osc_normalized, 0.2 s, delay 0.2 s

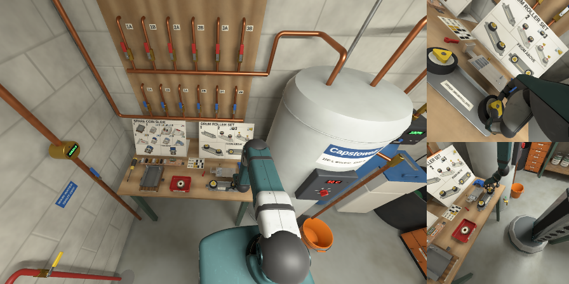R 542 -32 40, 0 0 -100, 100 -10 0, 12, tips 18 27 107, 18 64 108, 6 45 62. Camera 19 166 1105, 66 -6 -75, -9 -100 0

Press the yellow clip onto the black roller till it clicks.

[0.000, 0.000, 0.000, 0.000, 0.000, 0.000, 0.63, -0.004, -0.041, 0.009, -0.006, 0.036, 0.006, 0.000, 0.000, 0.000]
